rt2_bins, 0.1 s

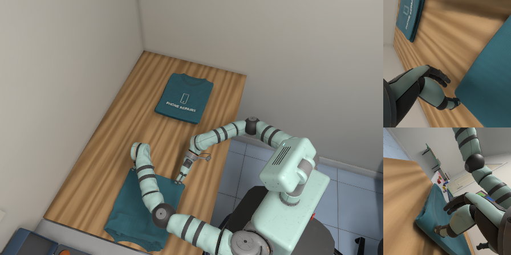R 482 98 869, 9 45 -89, -23 88 42, 39, tips 13 13 104, 18 65 105, 3 65 105. L 696 184 873, 14 52 -84, -44 80 42, 39, tips 13 -14 104, 18 -66 105, 3 -65 106. Base. Camera 177 485 2061, 31 -46 -83, -78 -62 5

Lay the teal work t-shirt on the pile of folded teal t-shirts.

0 128 128 125 128 128 128 130 128 128 128 128 128 128 128 128 128 128 128 125 128 128 128 133 128 128 128 128 128 128 128 128 128 128 128 128
